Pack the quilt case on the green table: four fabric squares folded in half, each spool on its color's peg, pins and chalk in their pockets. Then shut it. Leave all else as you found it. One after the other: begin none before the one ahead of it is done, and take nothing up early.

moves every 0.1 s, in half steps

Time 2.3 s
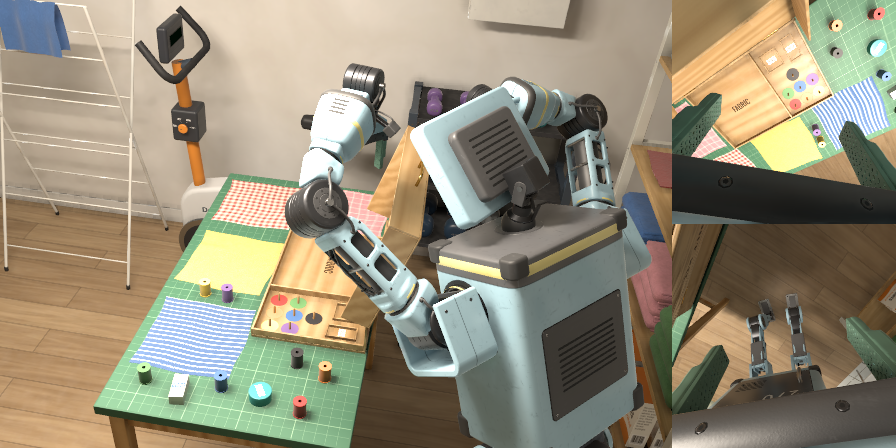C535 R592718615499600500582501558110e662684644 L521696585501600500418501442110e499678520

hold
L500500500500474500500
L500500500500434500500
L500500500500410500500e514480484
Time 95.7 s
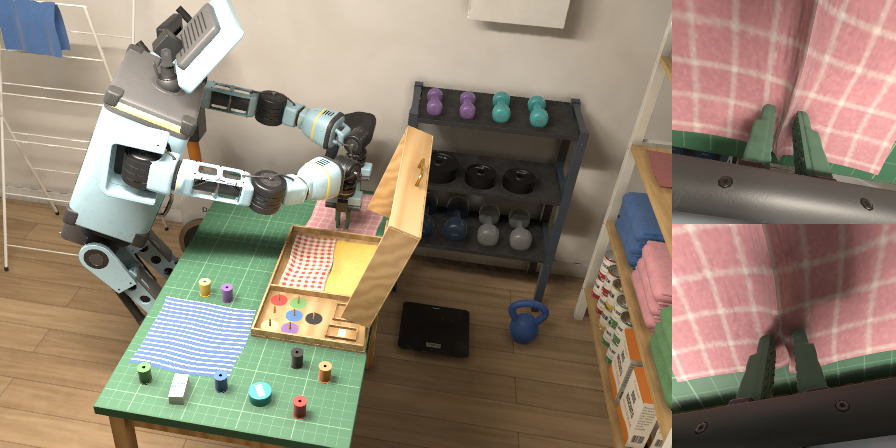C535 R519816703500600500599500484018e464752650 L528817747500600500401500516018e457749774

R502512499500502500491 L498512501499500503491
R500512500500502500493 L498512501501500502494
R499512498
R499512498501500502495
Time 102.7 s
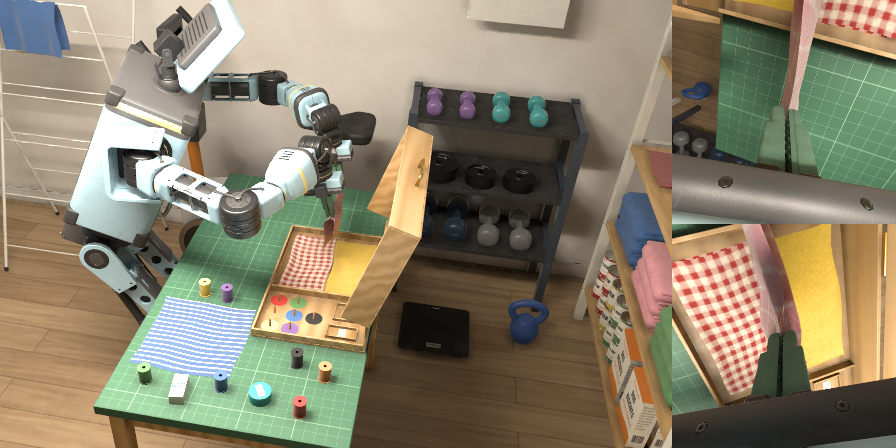C535 R508776657525597496595475484002e452735598 L514776701525597496404525516002e458728770

R492502410497500486500 L492502410497500484500
R491502409497500486500 L490502411497500486500
R492504410497500486500 L491502413499500485500
R494506427497502488500e447496450 L494506429498500487500
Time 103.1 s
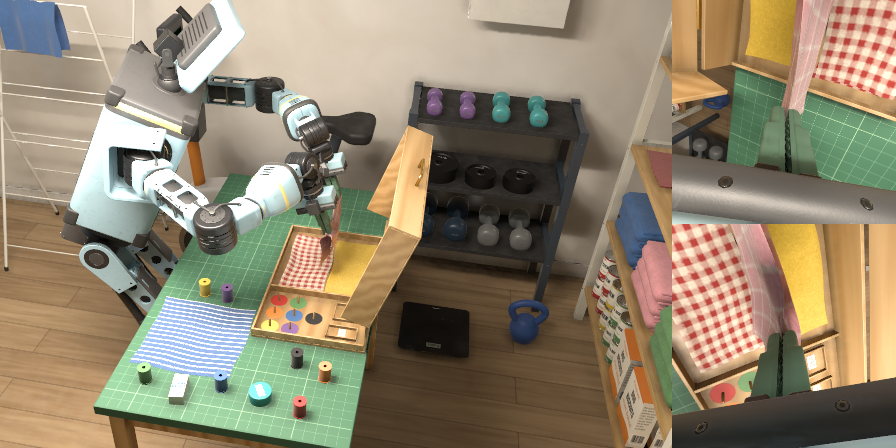C535 R506777638535594495592465485002e439736583 L512777682535593494408536515002e457728756

R496510446497502490500 L496510446497500490500
R499510456497500490500 L499512456497500490500
R497512457497500490500 L499514461500500491500
R498514472 L498516474
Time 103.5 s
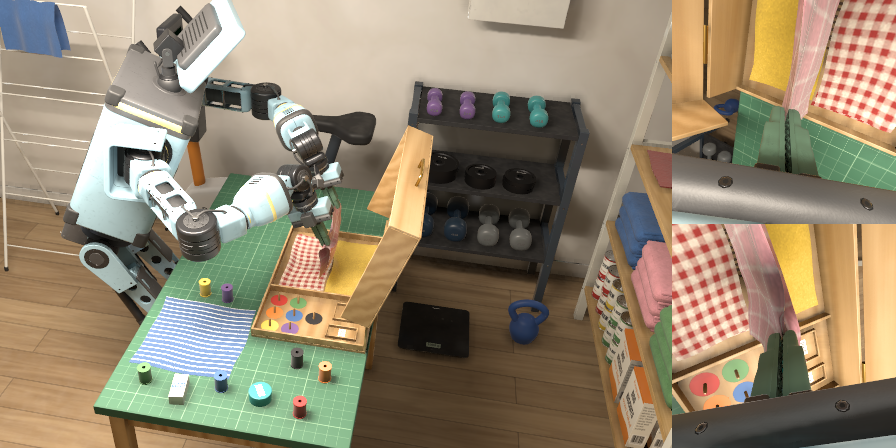C535 R506779628542591493589458485002e430736576 L511780672541591493410542515002e455730746

R499520489 L500518491499500498500
R501522502 L504520503
R501518502 L502520504
R500510500 L498512501
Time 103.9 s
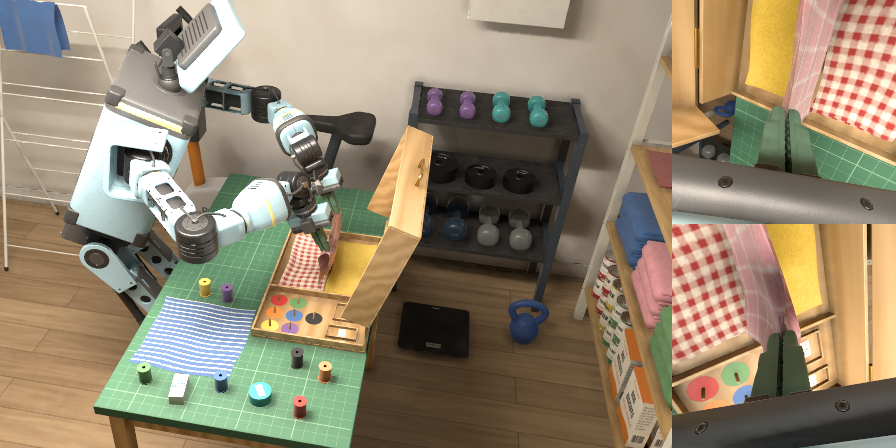C535 R506783628541591493590458485002e429738575 L512784672541591493410542515002e455732746

hold
hold
hold
hold
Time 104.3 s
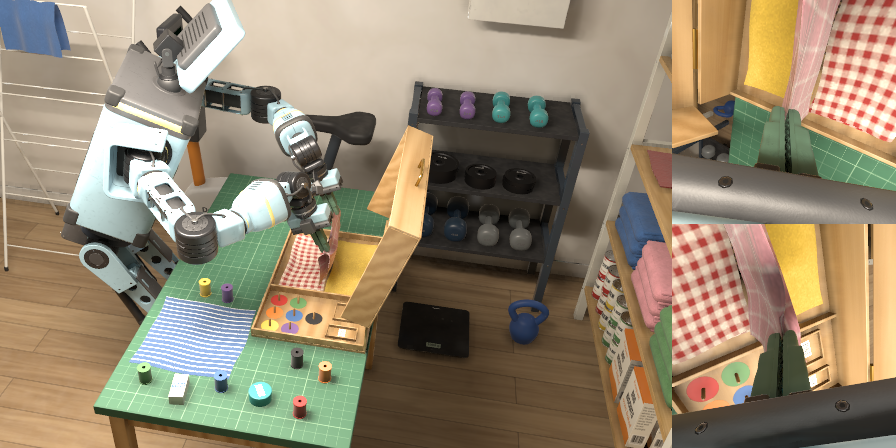C535 R506783628542591493590458485002e429738575 L511784672541591493410542515002e455732746

hold
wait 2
R510504497 L503502501
R516504497 L504502500
R512504497
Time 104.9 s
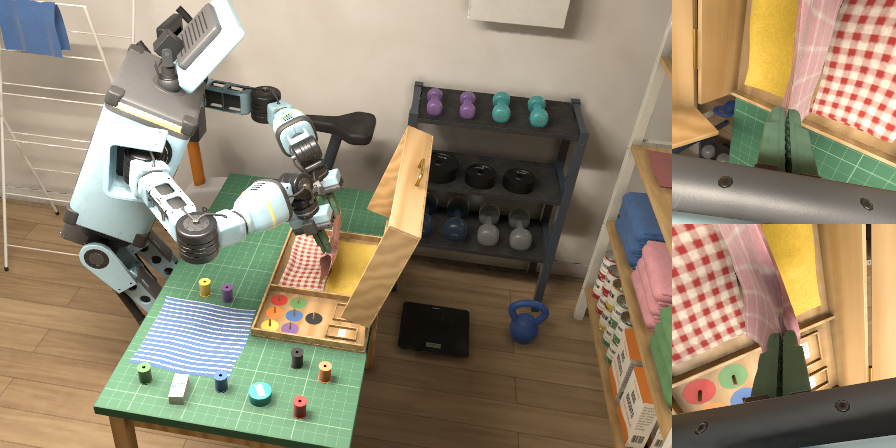C535 R507784628541591494590458485002e430738576 L512784672541591493410542515002e455732745

hold
L500500500
hold
hold
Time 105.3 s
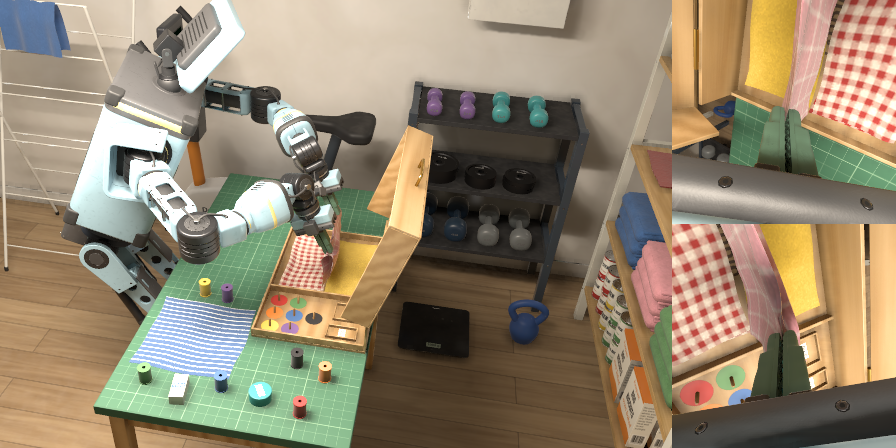C535 R508784627542591494590458485002e430738576 L512784672541591493410542515002e454732745

hold
hold
hold
hold
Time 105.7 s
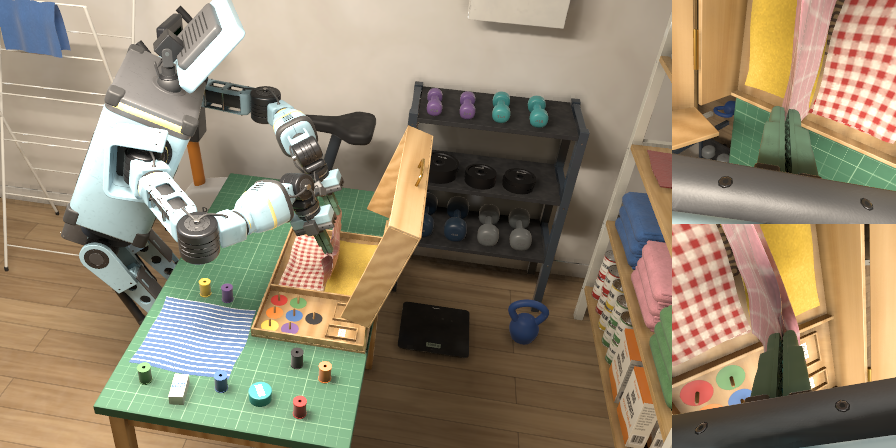C535 R508784627542591494590458485002e430738576 L512784672541591493410542515002e454732745

hold
hold
hold
R504506498 L498506501502500499500
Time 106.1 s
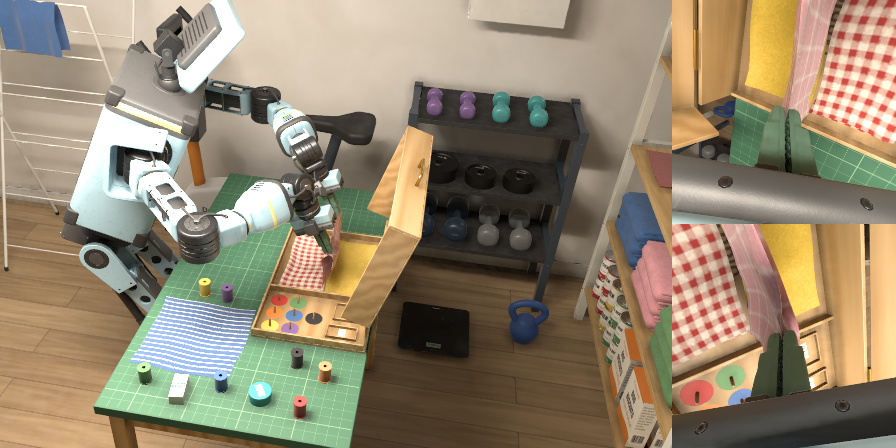C535 R508784627542591494590458485002e430738576 L512784672541591493410542515002e454732745

R507510496 L498514501
R505512497 L498516501
R500512500 L496512502
R496510500 L496510502
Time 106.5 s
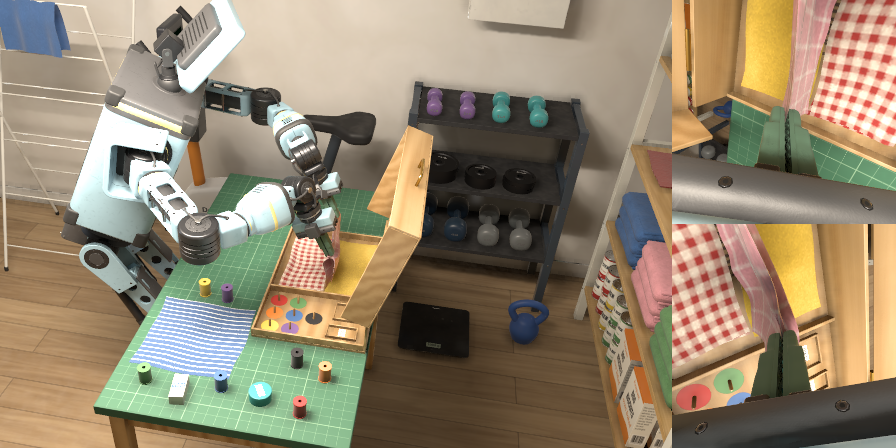C535 R509787627541591494590458485002e430739576 L511787672542591493411542515002e455734745

R496510500 L496510502
R489512501 L493512504
R483516502 L488514503
R479516503 L486514503
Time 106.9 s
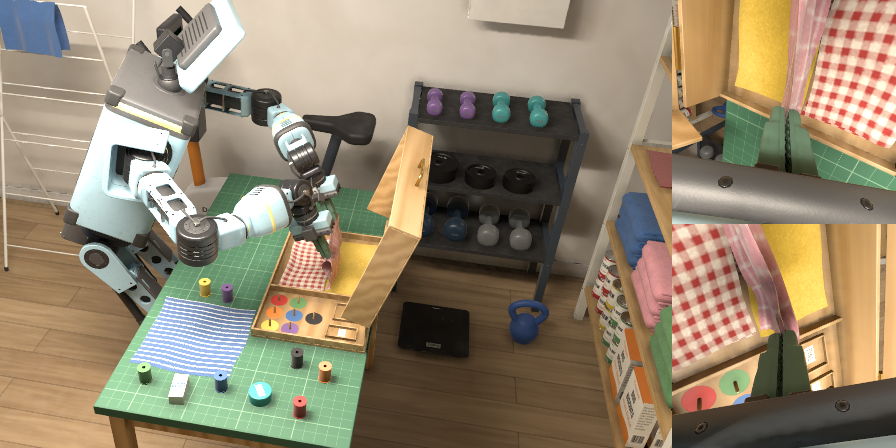C535 R506789627542591493589458485002e429740575 L510789672542591493411542515002e455735746

R479514503 L485516505
R479514503 L484516503
R479516503 L482516504
R479516502 L482516504
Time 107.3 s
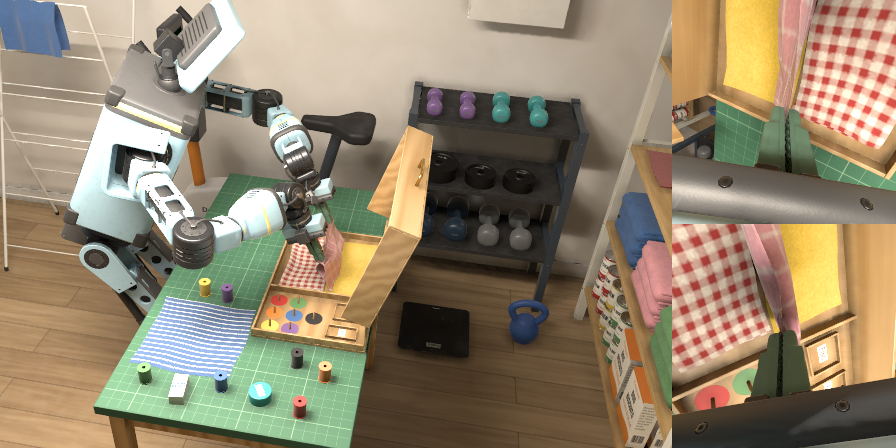C535 R502793628542591493589458485002e427741574 L506793673542591493411542515002e455736749

R479516503 L482516504
R479516503 L481516502
R479516503 L479518503
R479516503 L482516504
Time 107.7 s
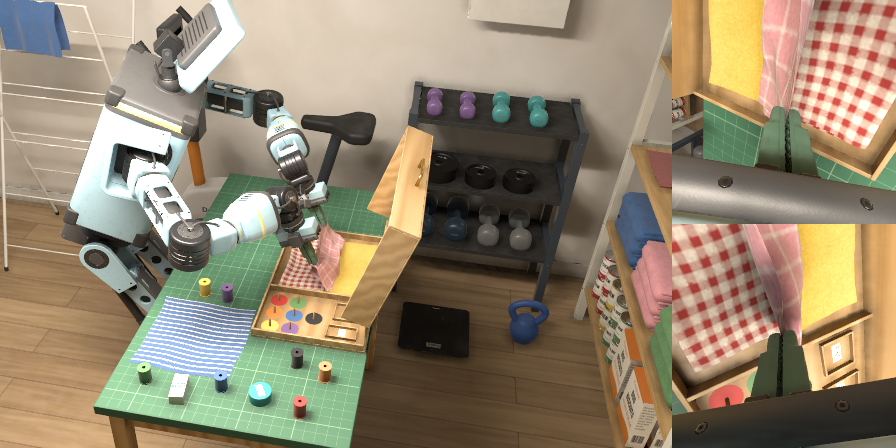C535 R497796629542591493589458485002e425742573 L502796674542591493411542515002e456738751

R479516502 L482516504
R479518502 L481516502
R479516503 L481516502
R479516503 L482516504
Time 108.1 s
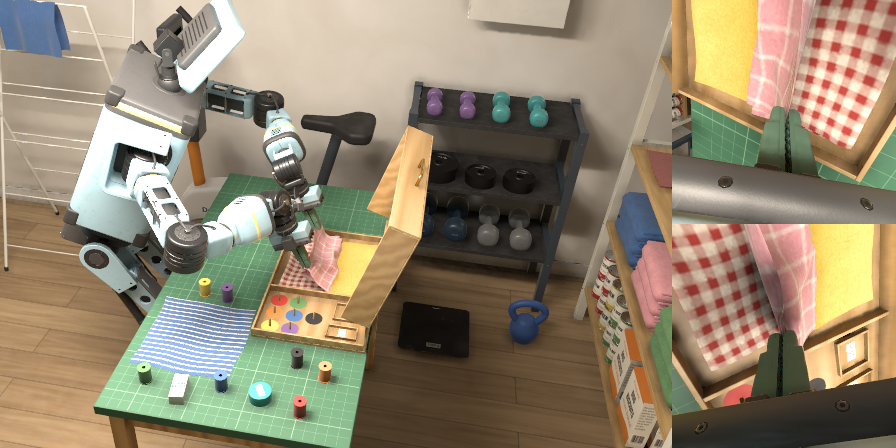C535 R493799630542591493589458485002e423743572 L498799674542591493411542515002e456740753

R479516503e494498496 L482516504
R479516503e494496496 L479518503
R479516503 L479518503
R479518503 L481516502
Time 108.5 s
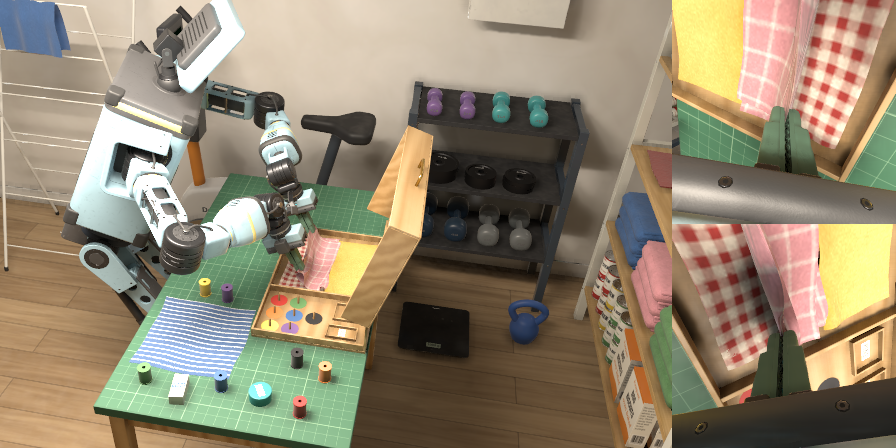C535 R488803631542591493589458485002e421743571 L493804675542591493411542515002e456741754

R479518503 L482516504
R481516502 L482516504
R481516502 L481518502
R479516502 L481516502
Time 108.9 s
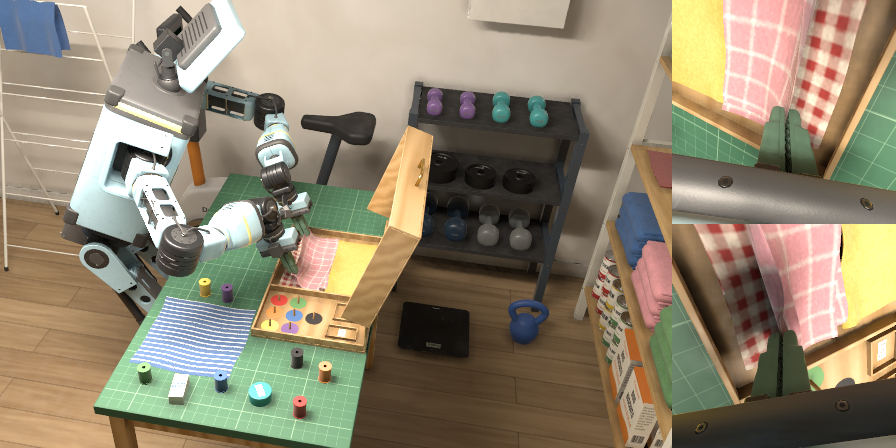C535 R484807631542591493589458485002e420744570 L489807676541591493410542515002e456743755

R479516503 L481516502
R479516503 L479516503
R481516502 L482516504
R489510501 L490510503
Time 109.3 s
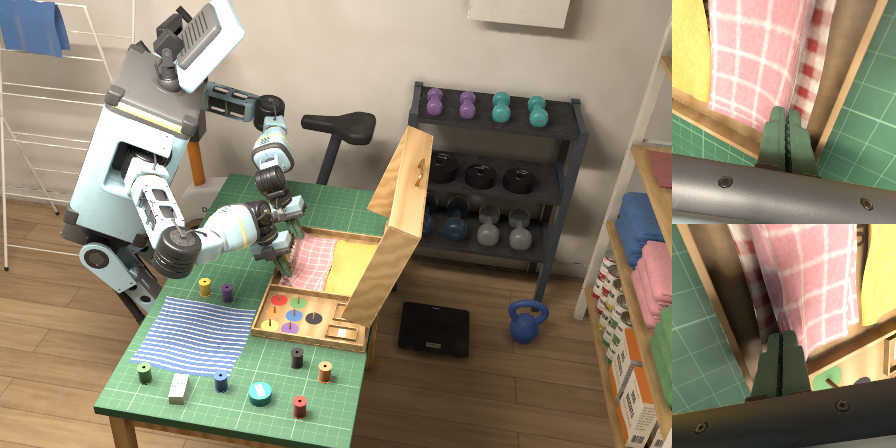C535 R479811632542591493589458485002e418745570 L485811677541591493410542515002e456745756

hold
R500500500 L500500500
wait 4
L500498500
hold
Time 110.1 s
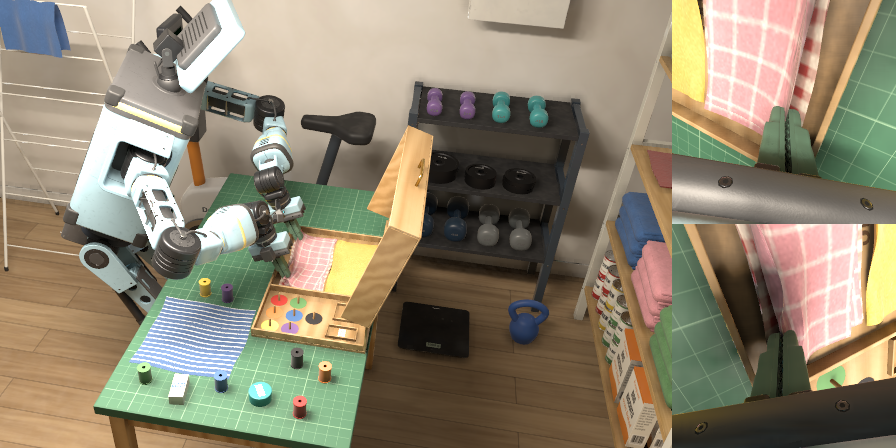C535 R479811632542591493589458485002e418745570 L485811677541591493410542515002e456746756

hold
hold
R500500500498500501510 L500500500500500500507
R500498500498500501514 L500498500500500500514
hold
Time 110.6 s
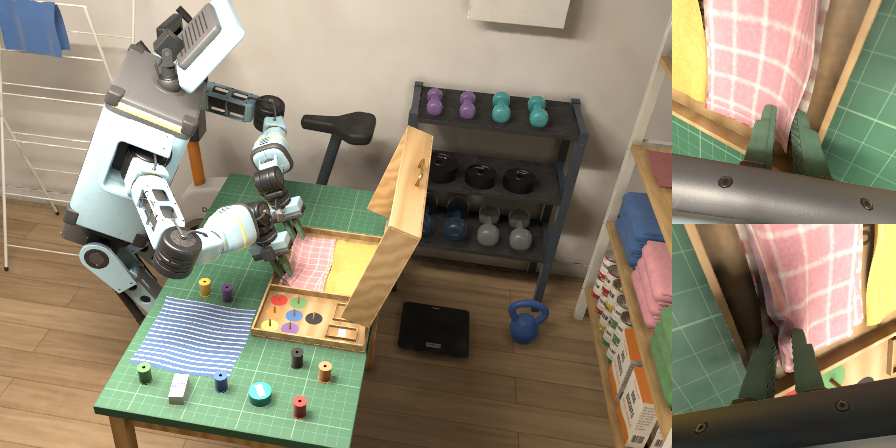C535 R479811632541591493590458486016e418745570 L485811677541591493410542515016e456745756

R500496500 L498496501
R496490500 L494490501
R489484501 L489484501
R487480502 L487482502
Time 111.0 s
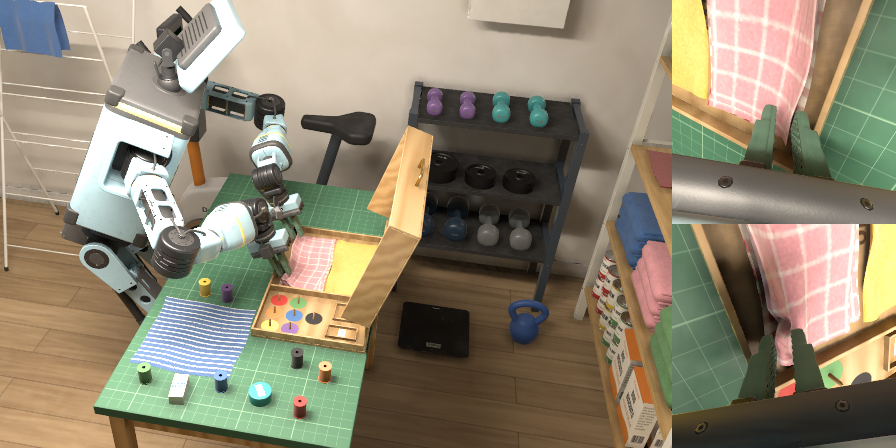C535 R477808632541591493590458486016e418745570 L483808677541591493411542515016e456744756

R487478502500500500508 L487480502500500500508
R487470502502500504500 L487468502500500504500
R486458503502500508512 L487458502502500508513
R487454504501500511500 L487454502503500510500
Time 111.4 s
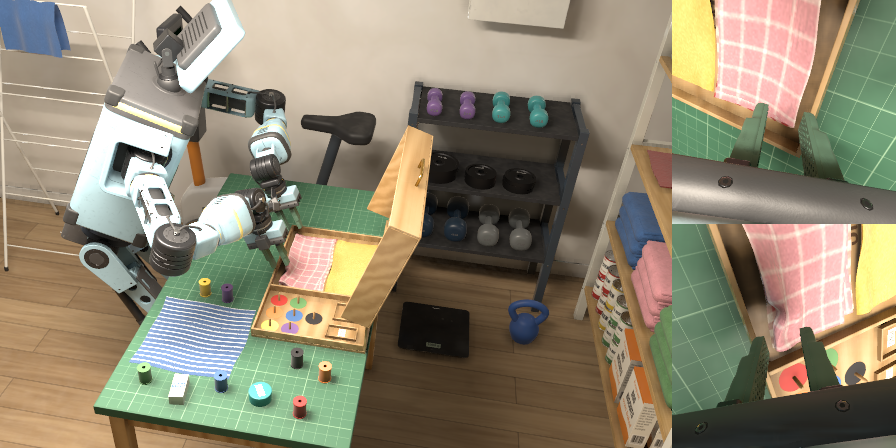C535 R474801633538592493591461485030e416742569 L480801677538592494409538515030e457741757

R487454502502500513505 L487452502502500513505
R491454491502500519500 L492452497502500519500
R495454480502500523505 L497454488505500524506
R498452477503500525500 L498452483506500526500
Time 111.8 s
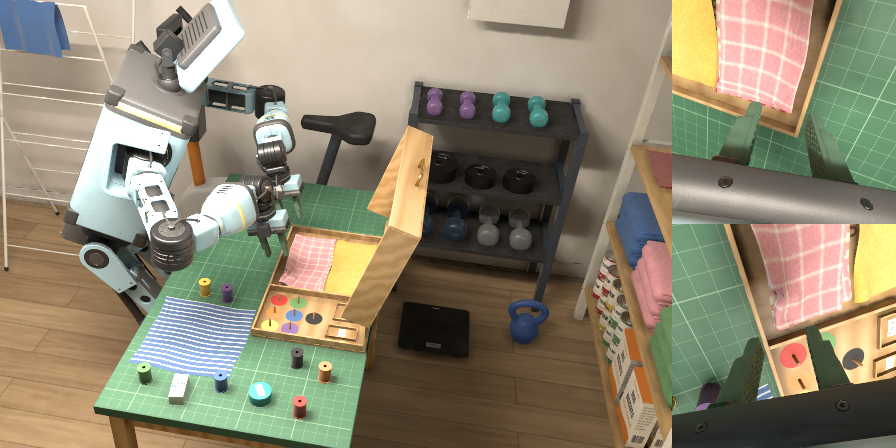C535 R472790630524597495596476485040e416738568 L479790676524597497404524516041e457736756

R498452477506500526506 L497452486503500525505
R498452479506500526500 L498452487503500525500
R497454479502500523500 L498454487504500522500
R498472487501500515500 L497472490503500514500
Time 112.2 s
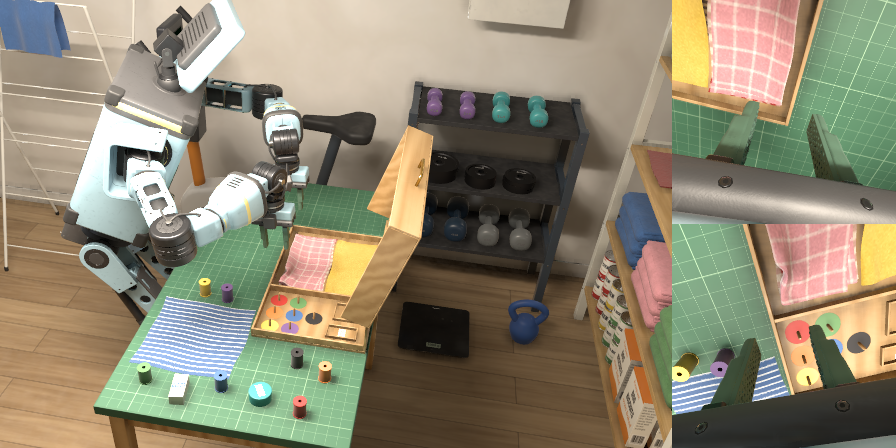C535 R472780626506600499599494484046e417735568 L478780673506600499402506517046e455731749

hold
R500500500 L500500500
hold
hold
hold
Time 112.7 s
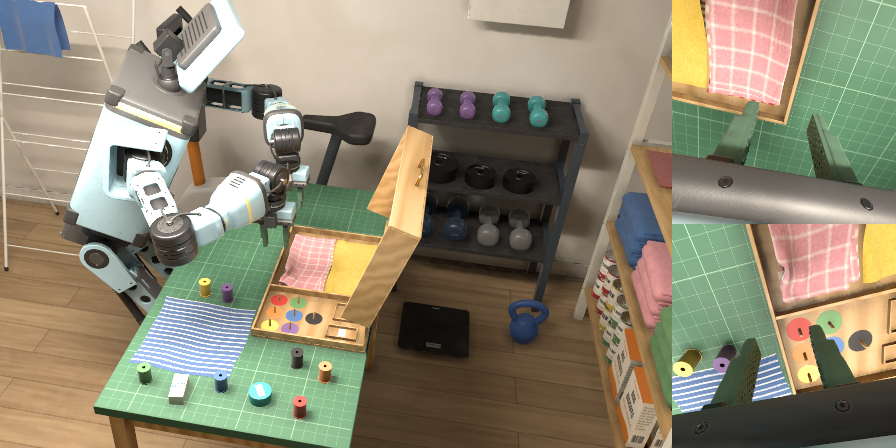C535 R472780626505600499599495484046e418735569 L478780673505600499402505517046e455731748

R528522498513500498484e494500496
R557544494526500498469e494506496
R569550491531500500500
R569550491530500499472
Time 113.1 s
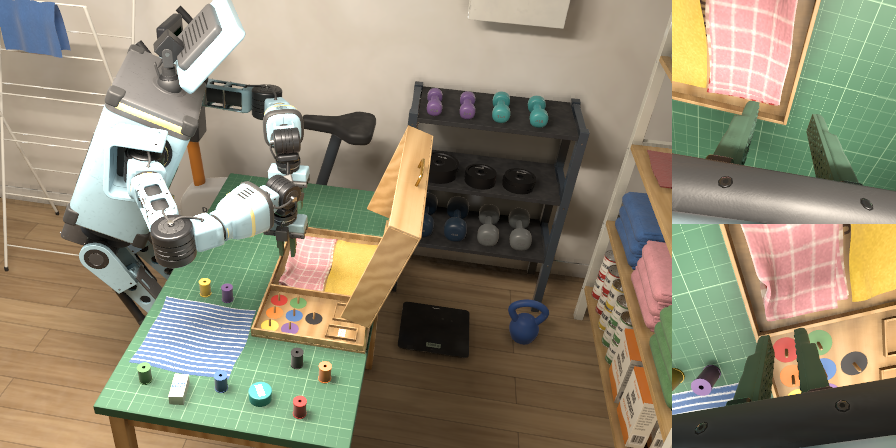C535 R481787624505599514599498484015e418736569 L478780673505600499402505517046e455731748

R567550492530500499500
R563548492529500499500
R546546493519500498500
R525546497
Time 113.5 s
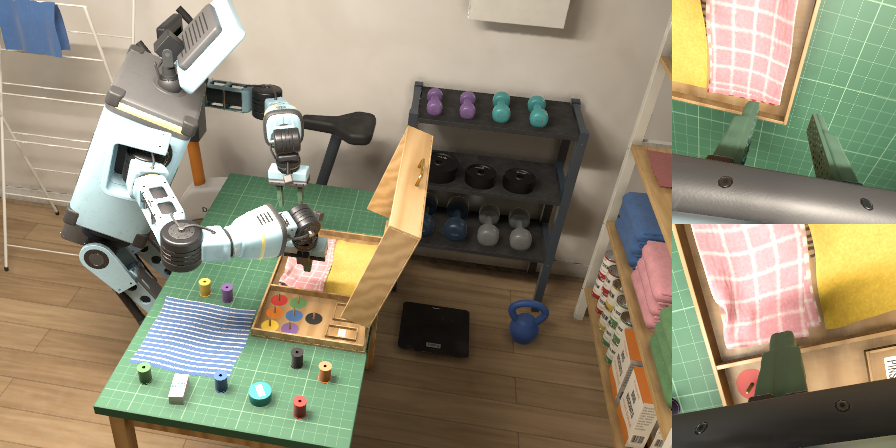C535 R494798623505594533599500484000e421741571 L478780673505600499402506517046e455731748

R513544498
R511542499
R513544498
R512540497
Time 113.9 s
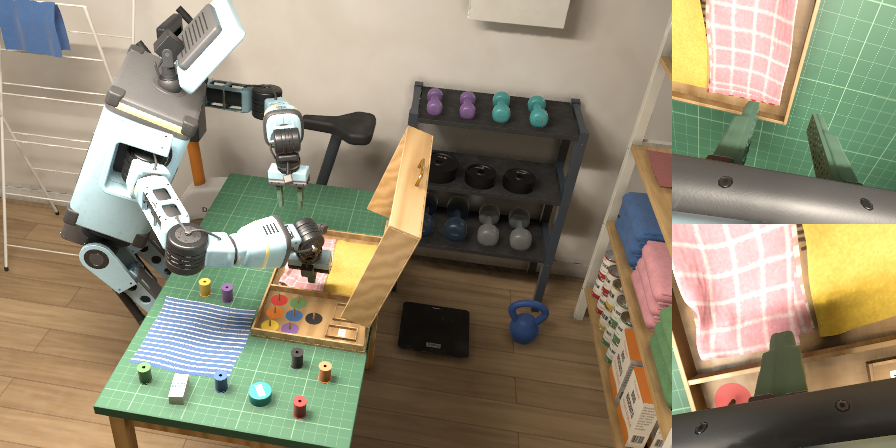C535 R497807623506594534599500484000e424745573 L478780673505600499402506517046e455731748

R507524496
R502506499
hold
R500500500
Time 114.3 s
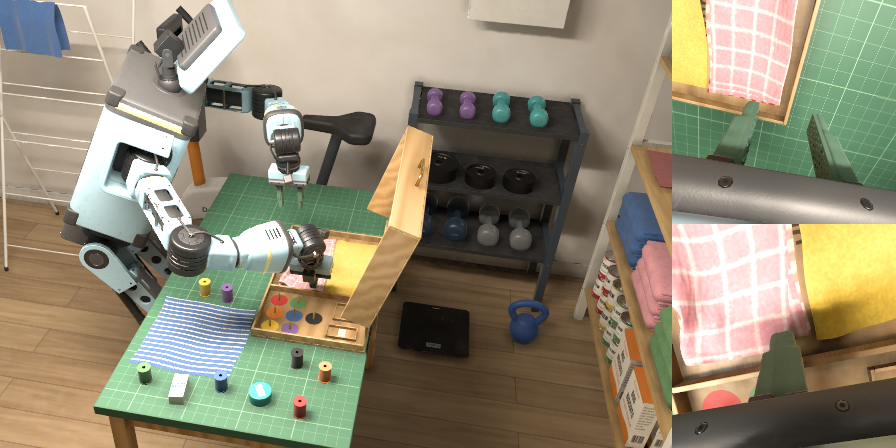C535 R498811622506594533599500484000e424746573 L478780673505600499402505517046e455731748

hold
R498504501
R497510504
R497512504
R497512504
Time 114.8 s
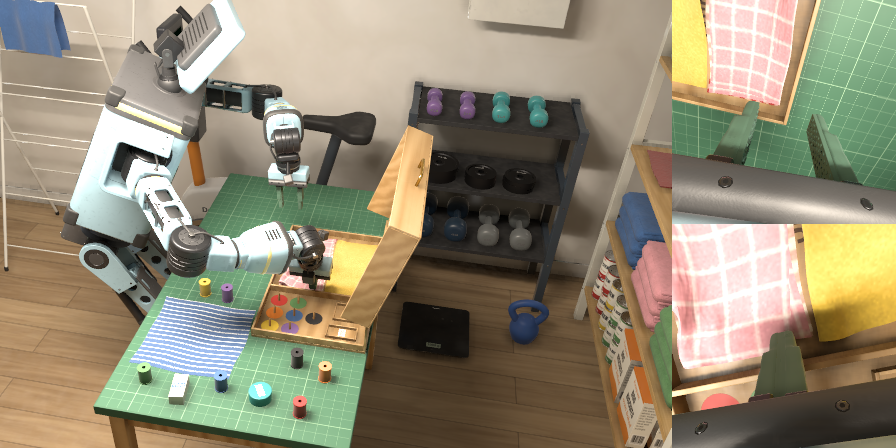C535 R498812623506594533599500484000e424747573 L478780673505600499402505517046e455731748

R498508501
R500506500
R500506500
R500506500
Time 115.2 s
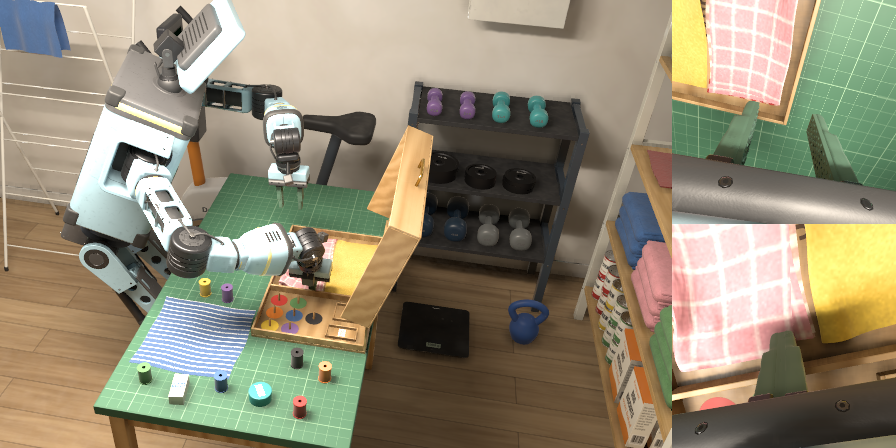C535 R497814623506594533599500484000e424747573 L478780673505600499402505517046e455731748

hold
hold
R503504501
R507504501
R510504502
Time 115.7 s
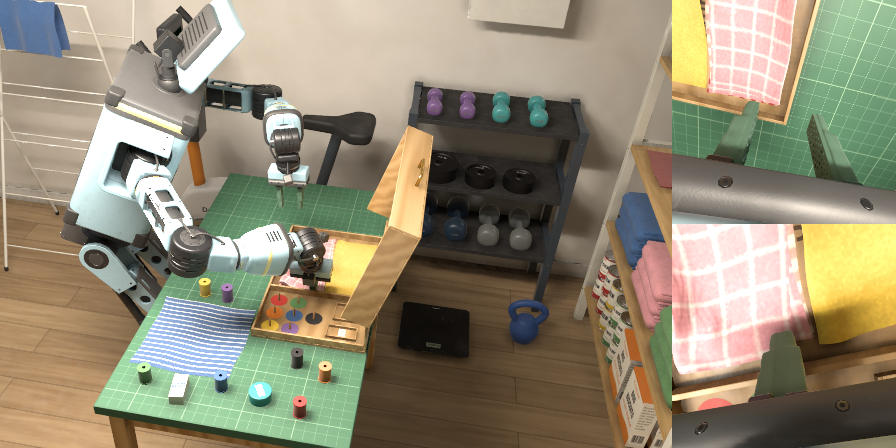C535 R498814623506594533599500484000e425747574 L478780673505600499402506517046e455731748

R510504502
R508504503
R508504503
R510504502
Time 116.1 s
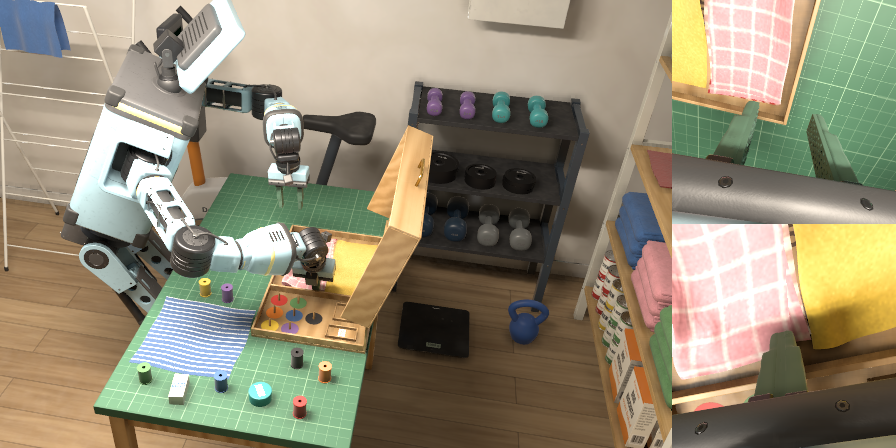C535 R500814624506594533599500484000e426748575 L478780673505600499402506517046e455731748

R510504502
R508504503
R508504503
hold
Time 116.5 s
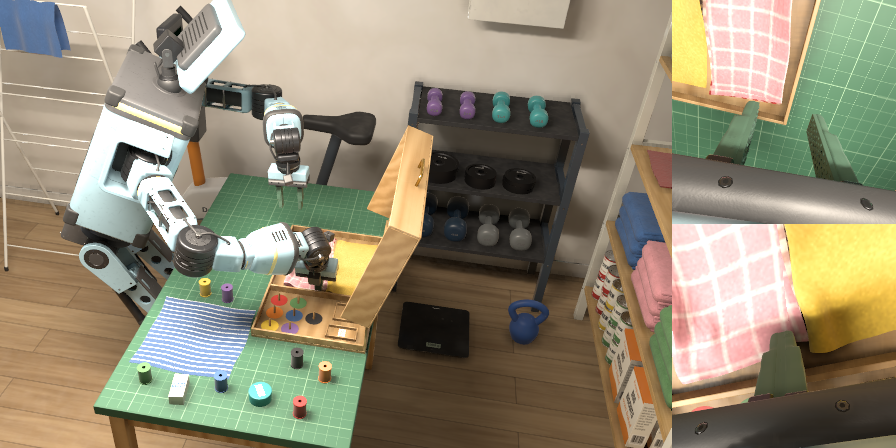C535 R502814624506594533599500484000e428748576 L478780673505600499402506517046e455731748

Re503492501
hold
hold
R499492498
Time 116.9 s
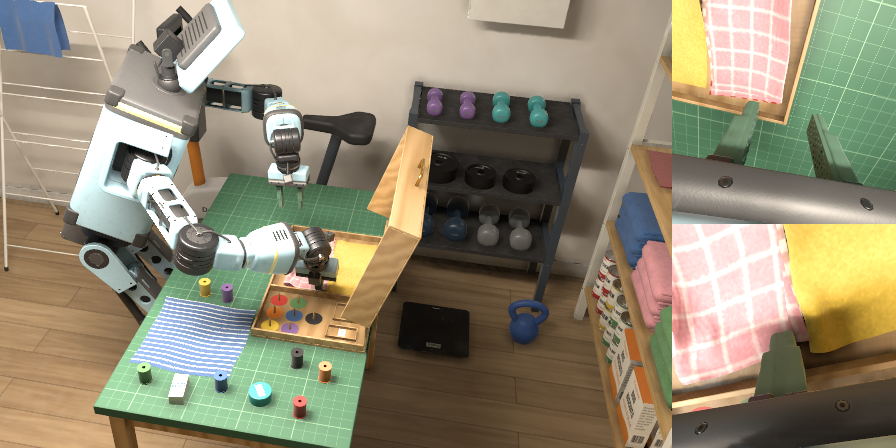C535 R502814624506594533599500484000e428747576 L478780673505600499402505517046e455731748

R501482497
R501476497
R495474498498500501520
R478464500490500503500
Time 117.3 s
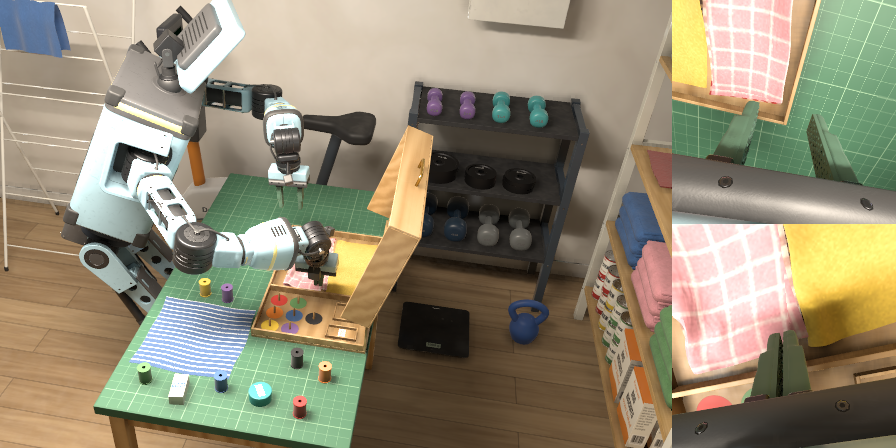C535 R501808623505595532599500483009e427745575 L478780673505600499402505517046e455731748

R458454500482500504538
R448448499479500503500
R446448499478500504529
R446450499478500504500
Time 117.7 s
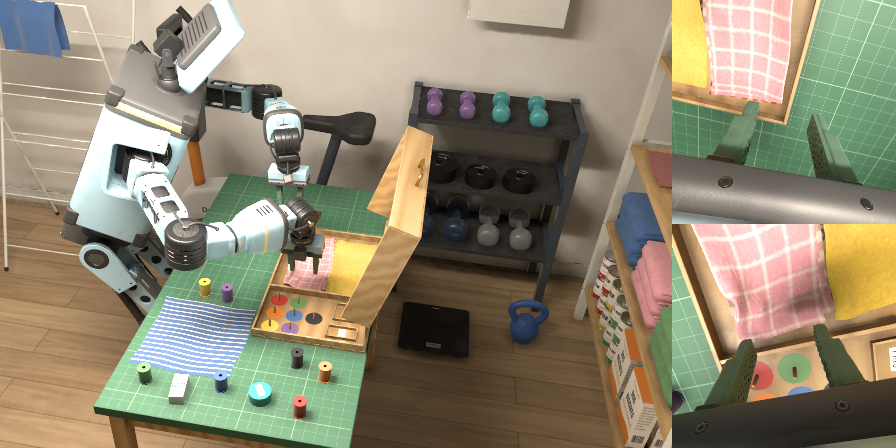C535 R491798623504598518599499483054e423740572 L478780673505600499402505517046e455731748

R446450499478498504526
R446448499478498504500
R451452499480500505500
R470470499487500504500
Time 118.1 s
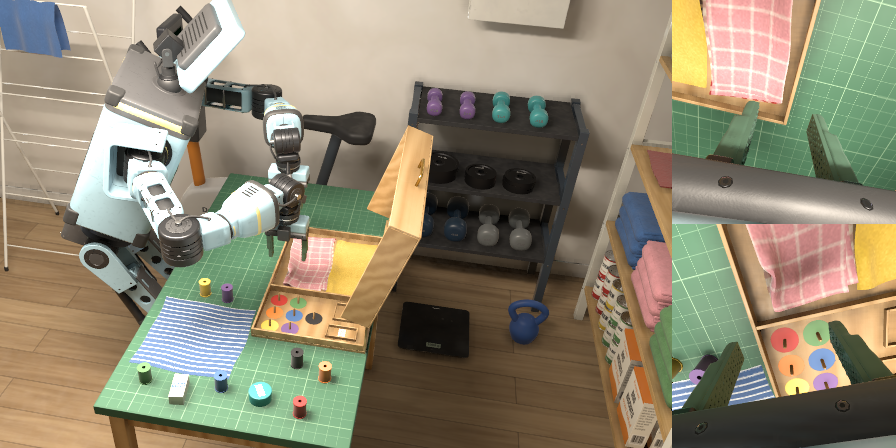C535 R479786623501600501599499484080e421737570 L478780673505600499402505517046e455731748

R491492500
hold
hold
R511524514500500500473 L490500516501500502500
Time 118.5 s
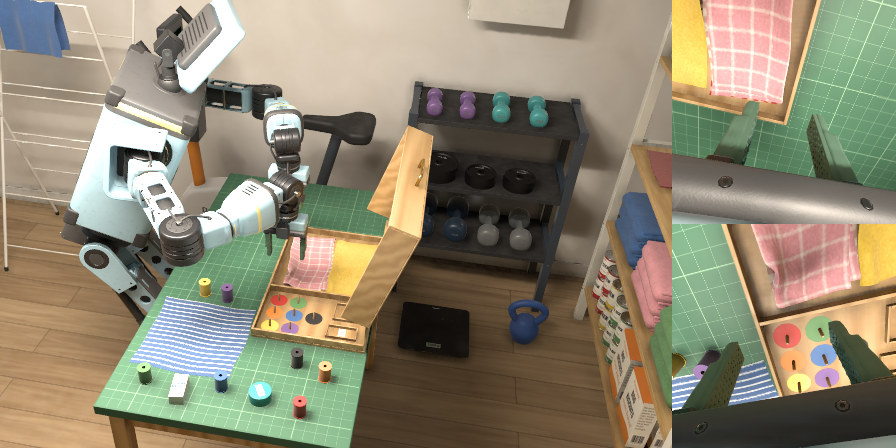C535 R479786623500600499599500484080e422736571 L478780673505600499402505517046e455731748

R524548526500500500460 L481500529500500504500
R529558533500500500460e536518523 L480500536500500504500
R530556530500500500460e533514522 L479500535502500504500
R527556529500500500460 L476500534503500505500
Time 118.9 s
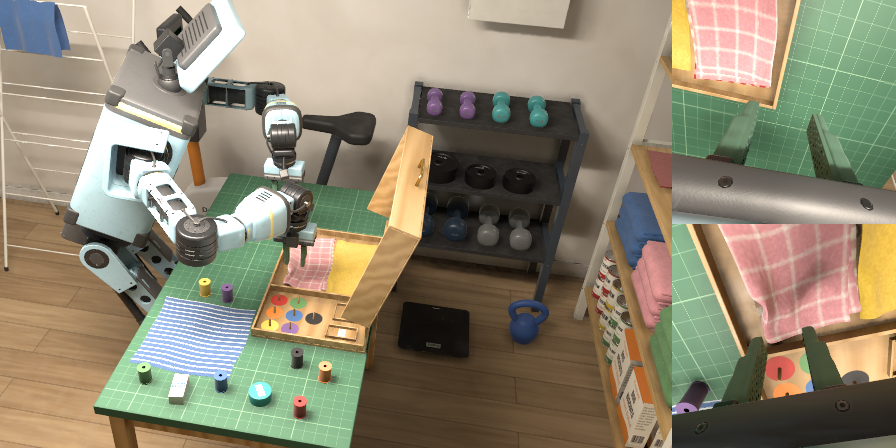C535 R484797629500600499599500484034e429740575 L474780680503600500401503517046e457732755

R525552528502500499466 L477500531501500506500
R515532517 L487500520
R505512506
hold
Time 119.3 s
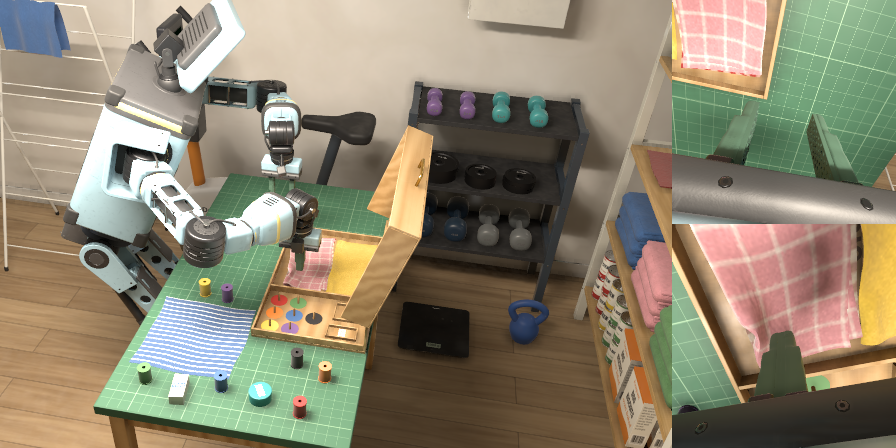C535 R488805633500600500599500484000e433743578 L471780684500600500401500517046e458732760

hold
R501512502
R503528505
R501536506
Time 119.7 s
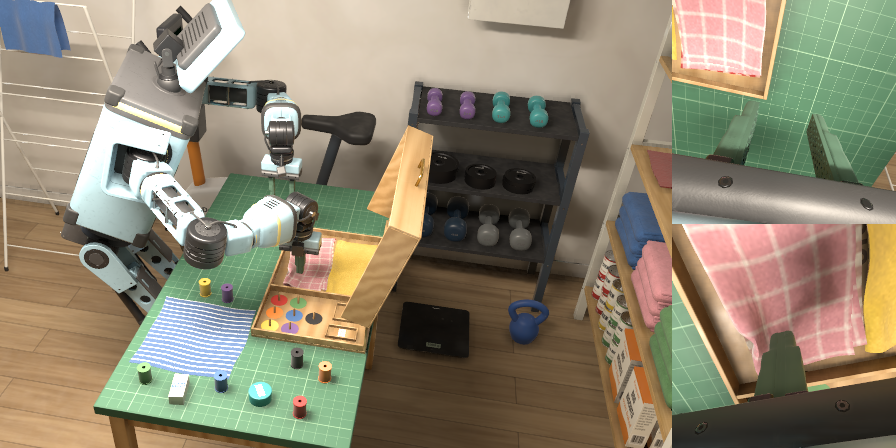C535 R488808634500600500599500484000e433744579 L471780684500600500401500517046e458732760

R498532505 L500500500
R489518505
R480506505
R478500504
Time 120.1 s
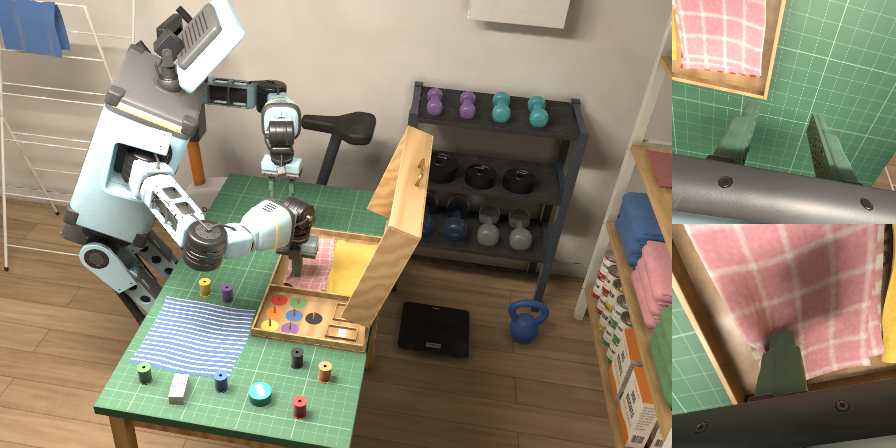C535 R485812635500600500599500484000e433746579 L471780684500600500401500517046e458732760

R475500503
R475502503
R478502504
R478502504
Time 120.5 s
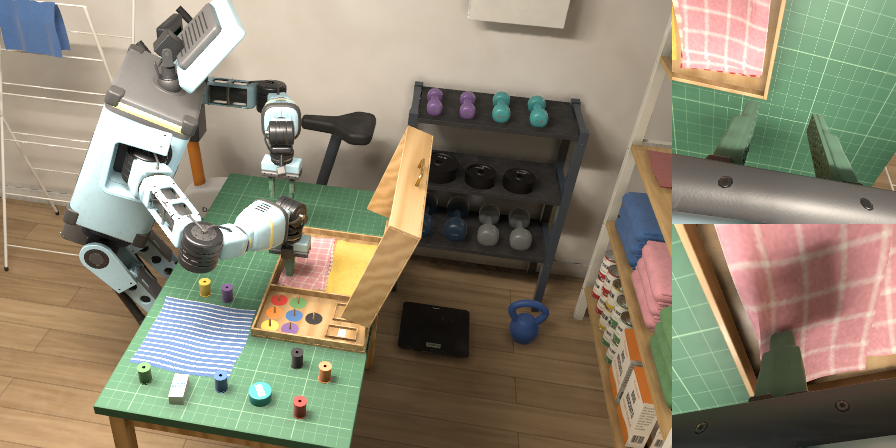C535 R480812636501600500599499484000e430746577 L471780684500600500401500517046e458732760

R477502502
R477504502
R479500503
R490478503
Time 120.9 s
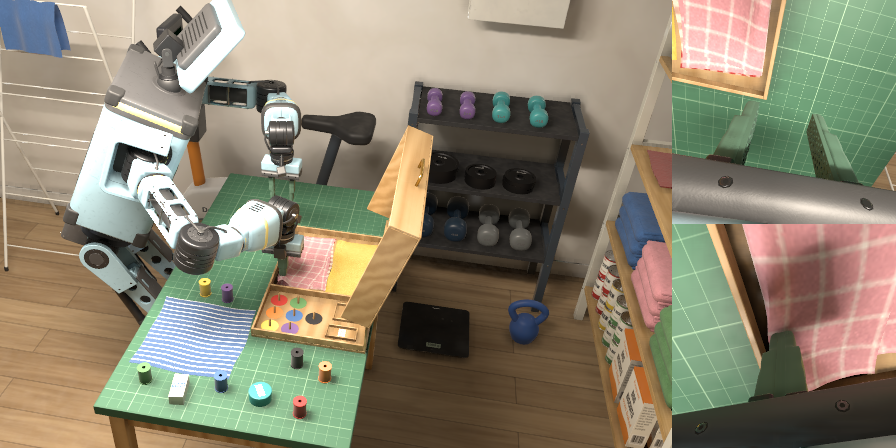C535 R476813636501600500599499484000e428746576 L471780684500600500401500517046e458732760

R496454500500500500530
R490428494e489468487
R480412487498500501540e487460486
R475404485498500501539
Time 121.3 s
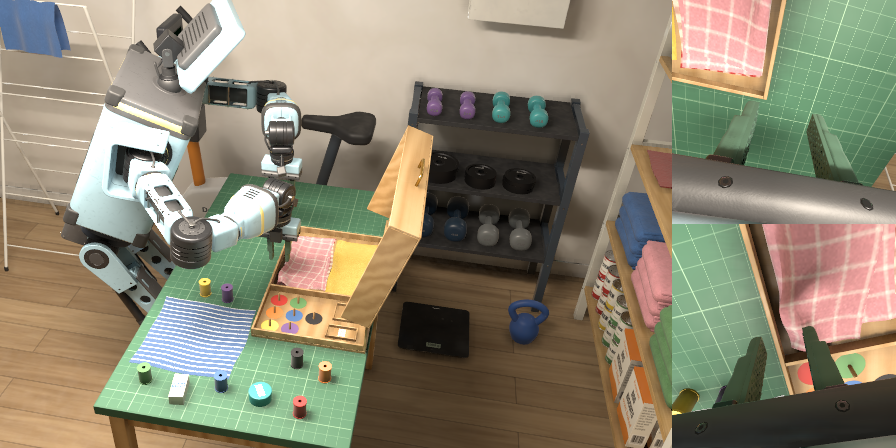C535 R473798635501600499599499484035e426740573 L471780684500600500401500517046e458732760

R476412487
R487446491
hold
R500500500
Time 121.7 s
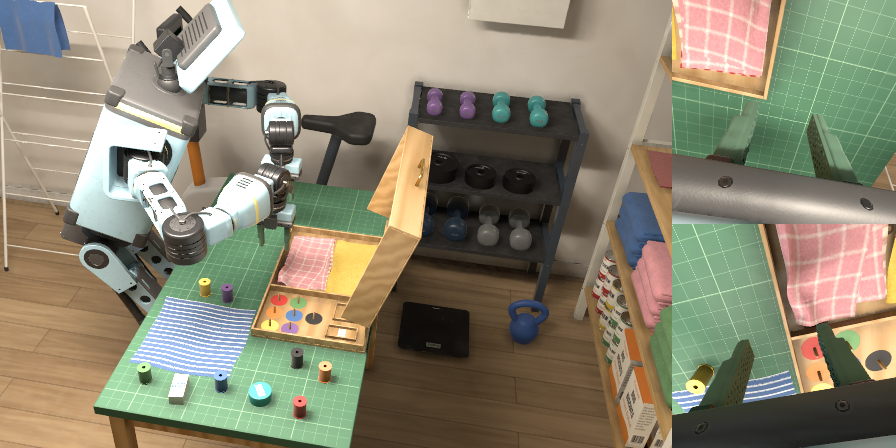C535 R470786633500600499599499484060e423736571 L471780684500600500401500517046e458732760

hold
R504504500503500501481
R526518490514500497500
R547532477525500497462
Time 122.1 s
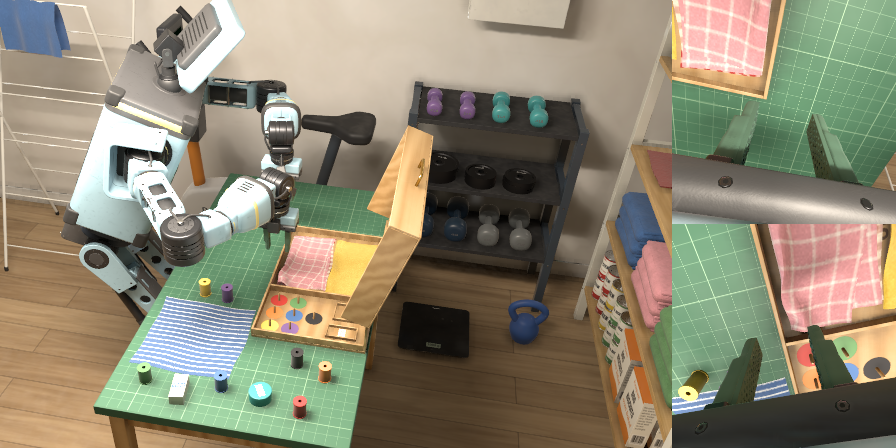C535 R474788632501600507599500484037e422737571 L471780684500600500401500517046e458732760

R557538470529500495500
R557538470530500494471
R558538469530502492500
R555538471526502494500
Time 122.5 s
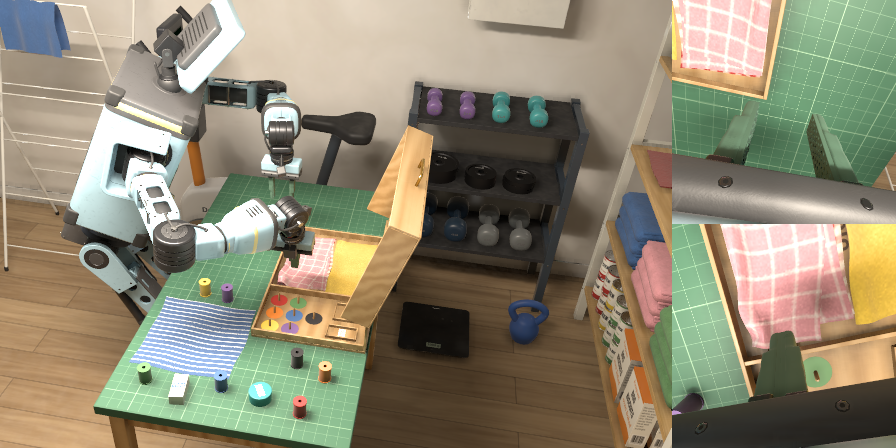C535 R486797625505596529599500483000e417740569 L471780684500600500401500517046e458732760

R538544482516500497500
R521552492
R513556496
R511554495e510510506
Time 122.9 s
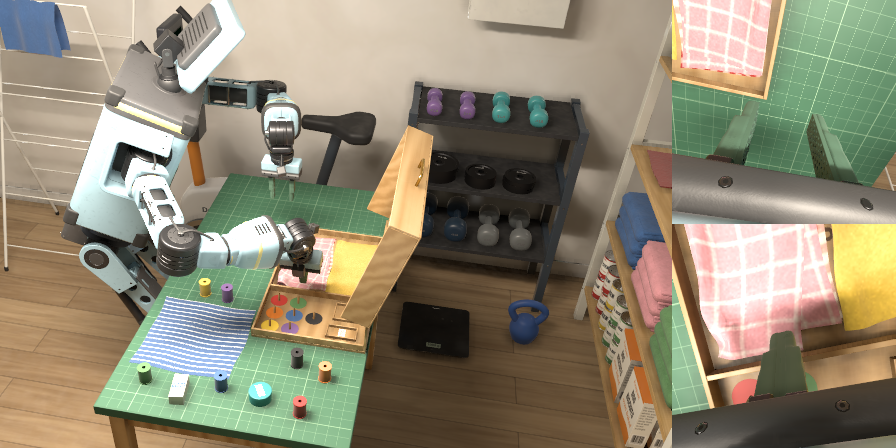C535 R491809623505594533599500484000e419743570 L471780684500600500401500517046e458732760

R505538497
R502520499
R500514500
R500512500
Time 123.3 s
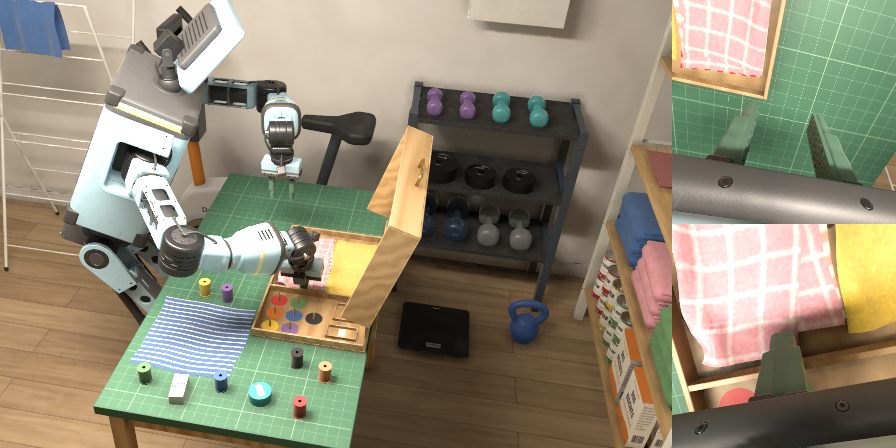C535 R491814623506594533599500484000e420745571 L471780684500600500401500517046e458732760

hold
hold
hold
R504504500
R511504499
